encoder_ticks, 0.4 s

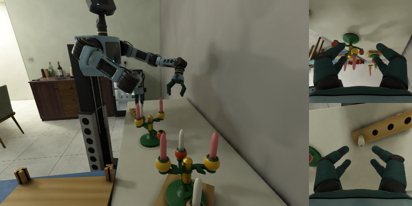R joints 57 9 -97 110 55 -90 0, 255 51 133, 0 0 -100, -23 97 0, 50, tips 19 -33 131, 19 33 131, -19 34 131, -19 -33 131. L joints 64 28 -69 77 -84 73 29, 518 23 235, -11 -56 -82, 98 -19 1, 70, tips 18 43 131, 19 -43 131, -19 -43 131, -19 43 131. Torso joints 835. Base. Camera 584 -953 532, -20 92 -35, 98 20 -2
2691,2150,941,3297,2671,1020,2045,50,19,-33,131,19,33,131,-19,34,131,-19,-33,131,2773,2365,1258,2924,1087,2876,2380,70,18,43,131,19,-43,131,-19,-43,131,-19,43,131,835,0,0,2048

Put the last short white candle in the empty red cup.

2687,2147,936,3286,2666,1028,2042,44,19,-28,131,19,28,131,-19,29,131,-19,-28,131,2772,2365,1257,2926,1086,2875,2381,70,18,43,131,19,-43,131,-19,-44,131,-19,44,131,835,0,0,2048
